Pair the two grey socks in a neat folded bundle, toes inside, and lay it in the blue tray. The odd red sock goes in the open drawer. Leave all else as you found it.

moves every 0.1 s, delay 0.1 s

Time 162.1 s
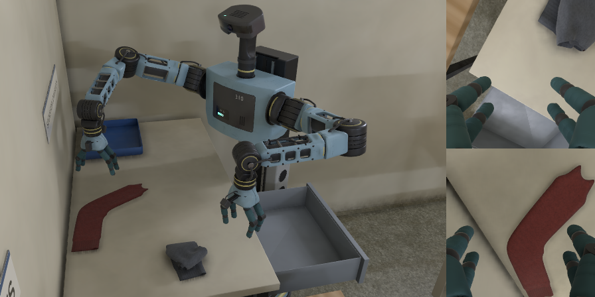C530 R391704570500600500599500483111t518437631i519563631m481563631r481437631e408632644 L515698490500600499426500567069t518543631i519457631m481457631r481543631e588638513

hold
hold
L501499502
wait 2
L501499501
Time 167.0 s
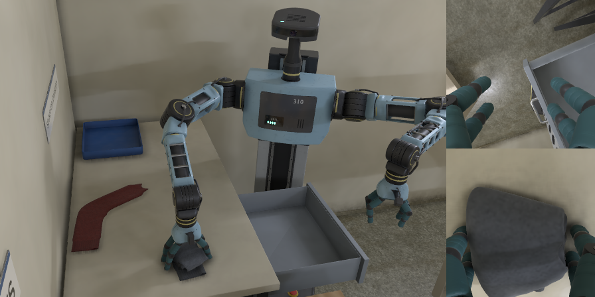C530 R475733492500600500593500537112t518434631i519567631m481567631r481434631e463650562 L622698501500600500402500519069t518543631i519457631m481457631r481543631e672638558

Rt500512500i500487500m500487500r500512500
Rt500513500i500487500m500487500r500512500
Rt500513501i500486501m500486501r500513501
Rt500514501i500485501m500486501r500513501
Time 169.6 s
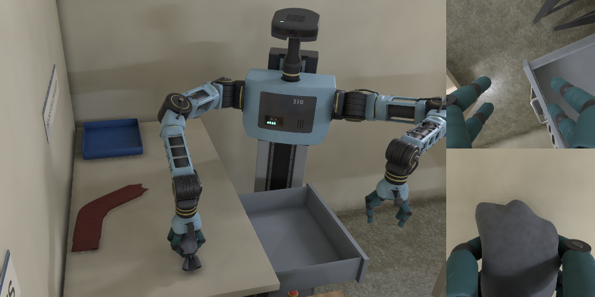C530 R475722492500600499593500537015t518484631i519515630m481514630r481485630e461644564 L622698501500600500402500519069t518543631i519457631m481457631r481543631e672638558

R500462501
hold
Rr500499500
hold
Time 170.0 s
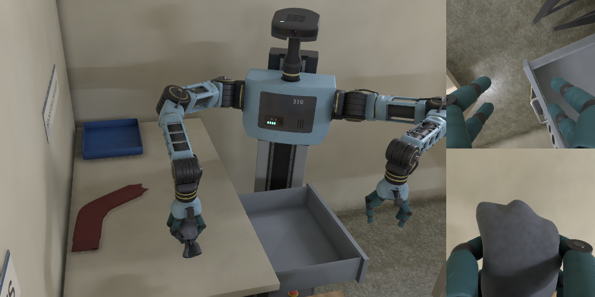C530 R475710492500600499593500537016t518484631i519516630m481516630r481484630e460638566 L622698500500600500402500519069t518543631i519457631m481457631r481543631e672638558

R500499501i500500501m500500501
Rt500500501r500500501
hold
Ri500499500
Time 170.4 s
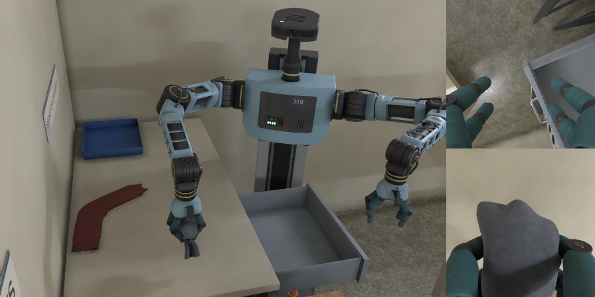C530 R475709492500600500593500537017t518484631i519517631m481516631r481483630e460638566 L622698500500600500402500519069t518543631i519457631m481457631r481543631e672638558

Rt500501500m500499500r500501500
Rt500502499i500498499
hold
Rr500502500
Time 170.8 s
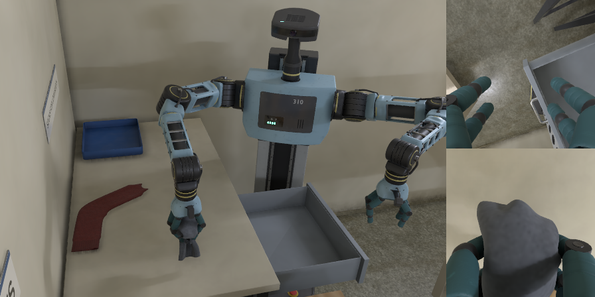C530 R475709492500600500593500537017t518484631i519517631m481516631r481483631e460638566 L622698500500600500402500519069t518543631i519457631m481457631r481543631e672638558

hold
hold
Ri500499500
hold
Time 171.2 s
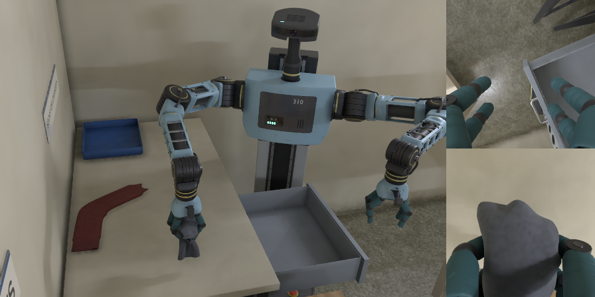C530 R475709492500600500593500537015t518485631i519516631m481516631r481484631e460638566 L622698500500600500402500519069t518543631i519457631m481457631r481543631e672638558

hold
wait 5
R488497521e485490515
R476494540500501501500e469485533
R467492557e457486549
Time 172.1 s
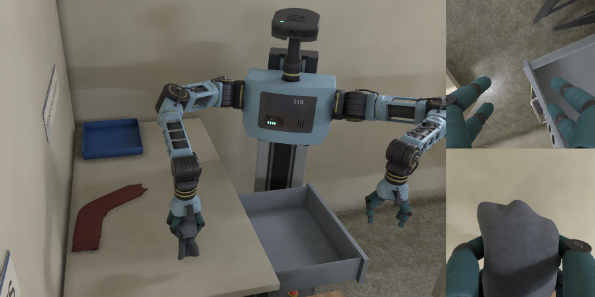C530 R472709496499600500593501537016t518485631i519516631m481516631r481484631e456636570 L622698500500600500402500519069t518543631i519457631m481457631r481543631e672638558

R465492563500502501500e455498555
R464492564500502502500e458505559
R464492562
R465492562500501502500e468516565
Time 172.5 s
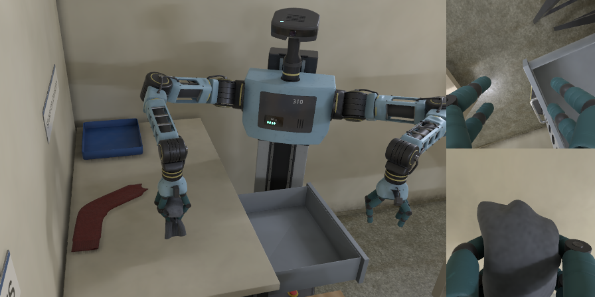C530 R461707514498600499594502535016t518485631i519516631m481516631r481484631e444635584 L622698501500600500402500519069t518543631i519457631m481457631r481543631e672638558

R465492562500502502500e474521566
R464492563500502502500
R464492563501502502500
R464492563501502502500
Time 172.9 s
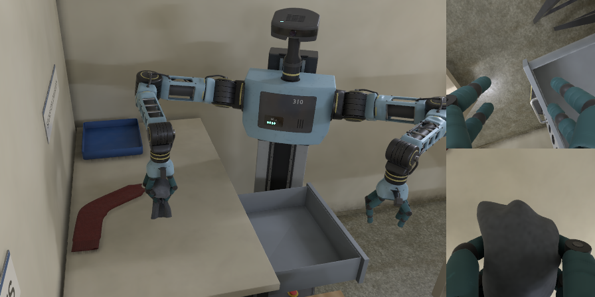C530 R449704534496600497594505533016t518485631i519516631m481516631r481484631e434641607 L622698501500600500402500519069t518543631i519457631m481457631r481543631e672638558

R464492562501502502500
R464492562500502502500
R465493563501502503500
R465492563
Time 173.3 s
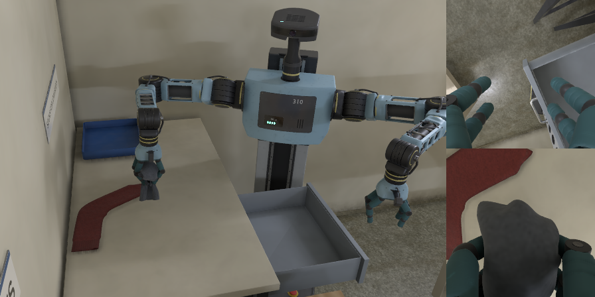C530 R437701554494600497595506532016t518485631i519516631m481516631r481484631e433652629 L622698501500600500402500519069t518543631i519457631m481457631r481543631e672638558

R465493563501502503500
R464493562e523521548
R464493563501502502500e525509548
R464492563501502502500e526494548
